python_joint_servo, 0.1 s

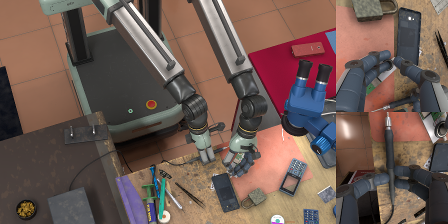R joints -18 76 246 1 -61 16, 727 54 85, 26 9 -96, 97 3 26, 6, tips 0 -13 130, 12 11 131, -12 10 131. L joints 2 78 274 21 -57 80, 817 121 114, 37 -29 -88, -6 -95 29, 5, tips 0 11 145, 12 -10 146, -12 -11 147. Torso joints 647. Camera 1402 -342 1737, -46 18 -87, 34 94 1
right.servo_j([-0.316, 1.333, 0.246, 0.011, -1.058, 0.275])
right.gripper.move(0.006)
right.move_thumb(0.000, -0.013, 0.130)
right.move_index(0.012, 0.011, 0.131)
right.move_middle(-0.012, 0.010, 0.131)
left.servo_j([0.033, 1.357, 0.274, 0.369, -1.003, 1.393])
left.gripper.move(0.005)
left.move_thumb(0.000, 0.011, 0.145)
left.move_index(0.012, -0.010, 0.146)
left.move_middle(-0.012, -0.011, 0.147)
torso.move(0.647)

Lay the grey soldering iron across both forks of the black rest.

right.servo_j([-0.316, 1.332, 0.246, 0.011, -1.058, 0.275])
right.gripper.move(0.005)
right.move_thumb(0.000, -0.012, 0.129)
right.move_index(0.012, 0.009, 0.130)
right.move_middle(-0.012, 0.009, 0.130)
left.servo_j([0.033, 1.352, 0.274, 0.371, -1.000, 1.391])
left.gripper.move(0.009)
left.move_index(0.012, -0.011, 0.147)
left.move_middle(-0.012, -0.018, 0.150)
